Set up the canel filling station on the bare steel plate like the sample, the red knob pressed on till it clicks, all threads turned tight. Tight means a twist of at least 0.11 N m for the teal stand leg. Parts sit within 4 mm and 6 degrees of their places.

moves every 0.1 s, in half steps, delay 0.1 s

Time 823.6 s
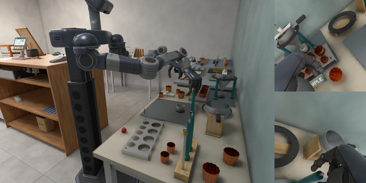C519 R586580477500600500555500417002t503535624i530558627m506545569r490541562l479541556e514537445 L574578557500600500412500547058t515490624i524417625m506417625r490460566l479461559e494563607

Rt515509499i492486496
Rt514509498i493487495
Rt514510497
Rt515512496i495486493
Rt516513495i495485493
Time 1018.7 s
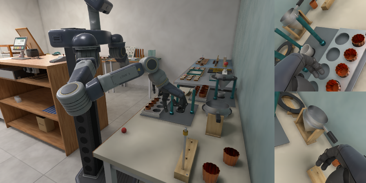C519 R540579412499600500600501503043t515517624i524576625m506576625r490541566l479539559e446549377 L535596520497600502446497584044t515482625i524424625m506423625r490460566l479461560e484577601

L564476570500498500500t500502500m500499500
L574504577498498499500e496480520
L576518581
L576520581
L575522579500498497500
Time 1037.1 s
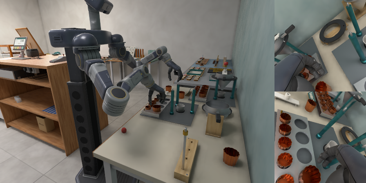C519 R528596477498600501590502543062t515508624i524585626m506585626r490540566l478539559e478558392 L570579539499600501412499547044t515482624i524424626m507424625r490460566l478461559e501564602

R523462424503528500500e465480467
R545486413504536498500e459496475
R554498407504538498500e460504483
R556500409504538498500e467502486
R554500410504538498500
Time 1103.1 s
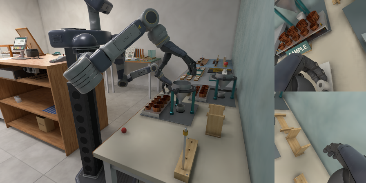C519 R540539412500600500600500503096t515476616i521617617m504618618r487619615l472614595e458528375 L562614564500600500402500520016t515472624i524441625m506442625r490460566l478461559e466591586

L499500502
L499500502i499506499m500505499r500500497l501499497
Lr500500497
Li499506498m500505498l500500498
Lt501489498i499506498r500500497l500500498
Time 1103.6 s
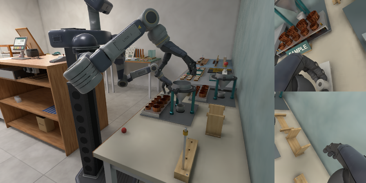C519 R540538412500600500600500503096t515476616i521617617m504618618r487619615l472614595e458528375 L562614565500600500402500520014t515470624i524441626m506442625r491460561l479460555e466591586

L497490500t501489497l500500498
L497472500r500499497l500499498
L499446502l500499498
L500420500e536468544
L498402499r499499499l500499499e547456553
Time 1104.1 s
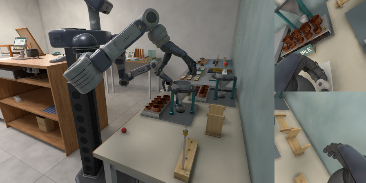C519 R540539412500600500600500503096t515476616i521617617m504618618r487619615l472614595e458528375 L562605565500600500402500520014t515470624i524441626m506442625r491459557l479459552e469589589

L498392499e557448554
L501390493498504499500e564442551
L501390486498508499500t502489497r500498499
L500392474499514502500
L500396462499522502500
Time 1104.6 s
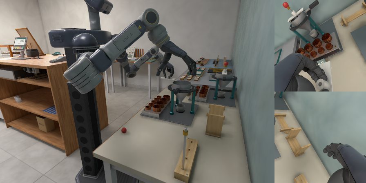C519 R540539412500600500600500503096t515476616i521617617m504618618r487619615l472614595e457528375 L563576562501600500403501524014t515470624i524441626m506442625r490458556l478458551e484575602

L503406446500532500500
L507418428500540500500e577432500
L508436417500548500500e574440488
L509456409500552500500e568454476
L508476407500554500500
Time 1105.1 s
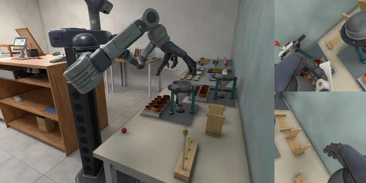C519 R540539412500600500600500503096t515476616i521617617m504618618r487619615l472614595e457528375 L564554544500600500418500557014t516470624i524441626m506442625r490457556l478458551e506556604

L508490407498554499500
L506500407498554499500
L506506407498552499500
L508510407500552500500
L508512407500554500500e547482438
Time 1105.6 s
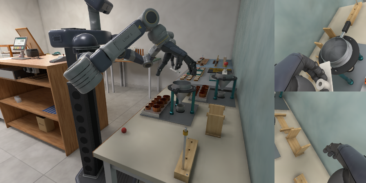C519 R540538412500600500600500503096t515476616i521617617m504618618r487619615l472614595e457528375 L566553517500600500457500590014t516470624i524441626m506442625r490457556l478458551e521551591

L506510407498554499500e543482434
L507510408498552499500e542480426
L508510411500550500500e538478420
L507508418500548500500e532474423
L503514438498536499500
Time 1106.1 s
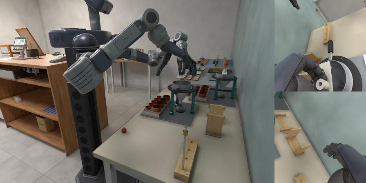C519 R540539412500600500600500503096t515476616i521617617m504618618r487619615l472614595e457528375 L569556492499600501506499600014t516470624i524441626m506442625r490457556l478458551e533545572

L501524467498520499500
L498524490498508499500
L499512502
hold
hold
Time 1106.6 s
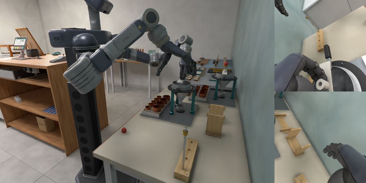C519 R540538412500600500600500503096t515476616i521617617m504618618r487619615l472614595e457528375 L569561485500600500520500598014t516470624i524441626m506442625r490457556l478458551e535544563

hold
hold
hold
L497496503
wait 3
L496502502499498502500
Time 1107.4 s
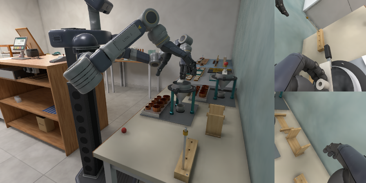C519 R540539412500600500600500503096t515476616i521617617m504618618r487619615l472614595e457528375 L569560485500600500520500598014t516470624i524441626m506442625r490457556l478458551e535544563

L495504503497494503500
L495508503
L497512503
L497514503
L499512502
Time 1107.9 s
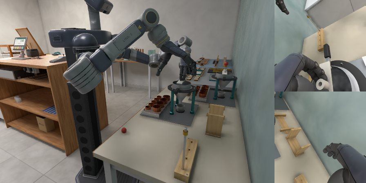C519 R540539412500600500600500503096t515476616i521617617m504618618r487619615l472614595e457528375 L569563485499600499517501599014t516470624i524441626m506442625r490457556l478458551e535546564

L499506502
hold
hold
L496502502
L499504502t501492498i499505498m500503498
L499504502t500497499i500502499m500501499
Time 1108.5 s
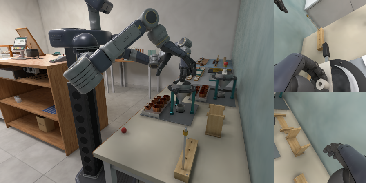C519 R540539412500600500600500503096t515476616i521617617m504618618r487619615l472614595e457528375 L569564485499600499517501599014t516470624i524441626m506442625r490457556l478458551e534548564

Lt500501500i500499500m500499500
Lt500502500i500498500m500498500
Lt500503500i500497500m500497500
Lt500504500i500496500m500496500
Lt500510500i499488500m500488500r500502503l501502502
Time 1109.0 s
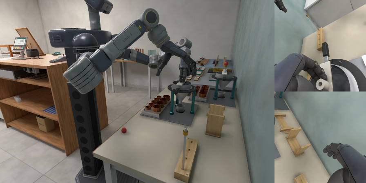C519 R540539412500600500600500503096t515476616i521617617m504618618r487619615l472614595e457528375 L569565485499600499517501599018t515472624i524439625m506439625r490457556l478458551e534548564

Lt500508500r500503504l500501503
Lt500506500r500501505l500502506
Li500498500r500501503
Lr500500502l500500502
Lr500500502l500500502
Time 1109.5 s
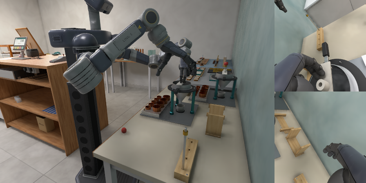C519 R540539412500600500600500503096t515476616i521617617m504618618r487619615l472614595e457528375 L569565485499600499517501599039t515481624i524427625m507427625r490459561l478461557e534548564

Lr500500502
Lr500500502l501501502
Lr500500502l501500501
Lr500500502l501500501
Rt500502501i500499502m501500501r500498500 Lr500500502
Rt500505503i501495504m501497502r500476505l500493505
Rt502508505i502491506m502492505r500439492l502463511
Rt502510506i502490506m502490506r502429464l506433493
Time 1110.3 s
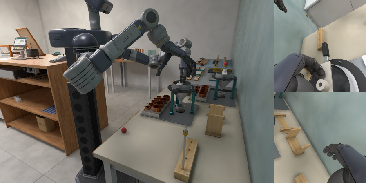C519 R540539412500600500600500503096t515477617i521616619m504617619r487611617l472612597e457528375 L569565485499600499517501599040t515482624i524427626m507427625r490460566l479461560e534548564

Rt502508504m501492504r503453452l506437462
Rt499505502m501495502r502483463l503467455
Rr501497484l502493473
Rl501501491
Rr500500498l500501497
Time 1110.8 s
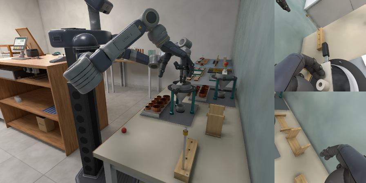C519 R540539412500600500600500503096t516488623i523606624m506606625r490540569l478538563e457528375 L569565485499600499517501599040t515482624i524427626m507427625r490460566l479461560e534548564

Rr500500498l500500498
hold
R497500500t500504501i500492501m500495500 L497496503
R497506487t500511501i500483501m500487500 L497480503
R497512472t500512501i500485501m500487500 L499462504499498502500t500498500
R498522452500498500500t500513500i500487500m500487500r500501500 L499454517500492500500t500497500
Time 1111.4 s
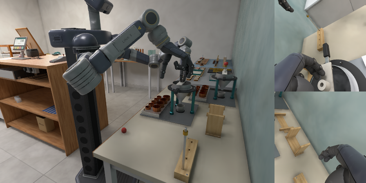C519 R540540410500600500600500503084t515496624i523593625m507597625r490540566l478539560e457529375 L569562485498600499517501599040t515482624i524427626m507427625r490460566l479461560e534547564

R497530436t500512500i500487500m500488500 L501456537500486500500
R495536424t500512500i500488500m500488500 L504474568500474500500e486500553
R495540417t500513500i500488500m500488500 L507492596500462500500e471514577
R497540415498498499500t500511500i500495500m500488500 L508502612500458500500e462520582
R495540414t500510500i500495500m500490500 L508504614500458500500
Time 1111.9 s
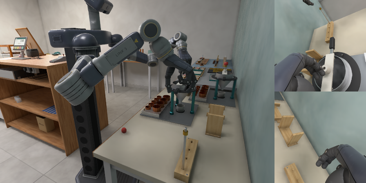C519 R539549390500600501600500504046t515515624i523574625m507578625r490540566l478539560e449537374 L571555502499600498493501600037t515479624i524427626m507427625r490460566l479461560e532546575

R496540412499498502500t500503500i500496500m500495500e483516502 L509504613502458501500
R496540412499498502500t500503500m500498500e490512502 L511504611502456501500
R497536421i500499500m500499500e496510502 L511502611503456500500
R497532433t500509498i500497499m500495499r500500498l501501498 L508504612501458498500
R496522451498498499500t500502500i500499500m500499500r500499500l500500499 L508504612500458500500
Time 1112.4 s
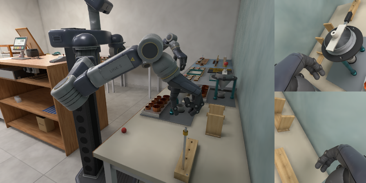C519 R538560366499600500600501506033t515522624i523570625m506570625r490540566l478539560e445542375 L574557533500600499453501588037t515479624i524427626m507427625r490460566l479461560e518552594

R498512468t500507498i500496499m500497499r500500499l500500498 L509502613502456501500
R498506486t500498501i500502501m500502501r500500501l500500501 L509502613502456501500e454502538
L509504610501458498500e456500536
L507504603501460498500
R497498500 L506502592502464501500
